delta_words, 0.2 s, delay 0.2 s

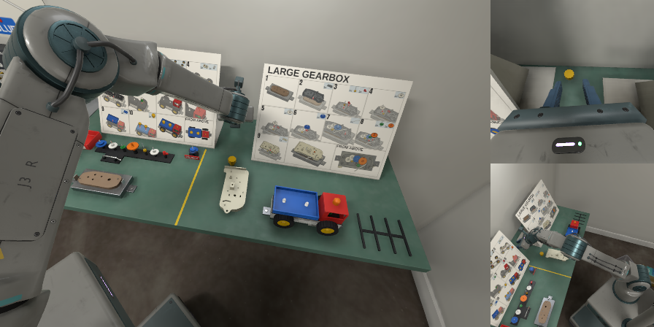R -8 480 649, 2 67 74, 100 -1 -3, 40. Camera 550, 3 75 66, 100 -5 0

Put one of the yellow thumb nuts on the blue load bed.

R right 5 down 9 away 9 cw 2
